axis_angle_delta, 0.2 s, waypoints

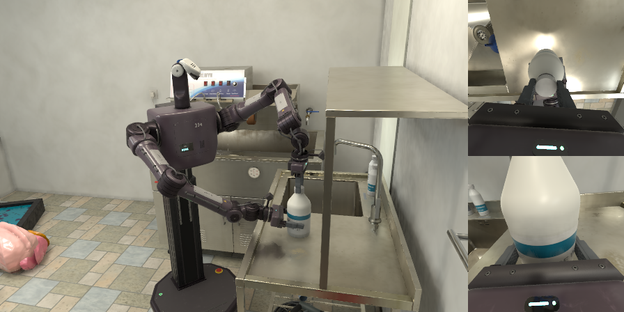R 567 270 893, 59 79 -18, 80 -60 -1, 89. L 564 266 1039, 0 0 -100, 62 -79 0, 38. Camera 1576 -600 1656, -82 46 -34, 51 86 -5

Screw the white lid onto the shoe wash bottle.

right position: 0.0 0.0 0.0; rotation: 0.33 0.33 0.89 0.1; gripper: 8.0
left position: 0.1 0.1 -0.2; rotation: -0.01 -0.01 -1.00 26.0; gripper: 0.0
